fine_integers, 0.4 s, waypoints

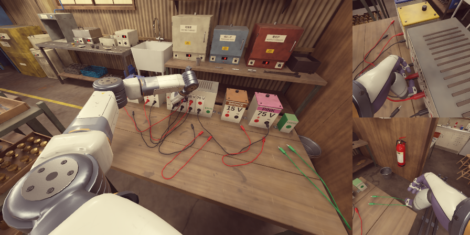R 526 -289 302, 42 28 -86, 55 -84 0, 22, tips 15 29 124, 21 65 126, 4 65 125, -12 66 122, -28 68 109. L 648 434 94, 52 -5 -85, 39 -88 29, 11, tips 14 -28 106, 18 -65 108, 7 -44 65, -10 -42 58, -22 -41 53. Base. Head 39 41. Camera 116 53 544, 59 47 -66, 62 -78 0
52573,-28874,30193,-27709,-8276,-7516,2157,1507,2869,12435,2099,6520,12575,407,6531,12501,-1243,6623,12179,-2751,6784,10919,64814,43356,9436,27770,6931,7669,1146,1424,-2816,10621,1751,-6515,10758,656,-4410,6543,-992,-4193,5765,-2187,-4065,5275,0,0,0,6743,7195

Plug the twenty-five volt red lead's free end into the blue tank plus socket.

52577,-28858,30212,-27709,-8276,-7524,2139,1503,2842,12440,2096,6510,12600,409,6482,12546,-1246,6637,12181,-2744,6769,10917,59819,49606,11436,28287,7934,7788,1181,1640,-2779,10654,1769,-6616,10795,655,-4394,7311,-993,-4107,6300,-2158,-3959,5803,-4,5,7,6746,7201
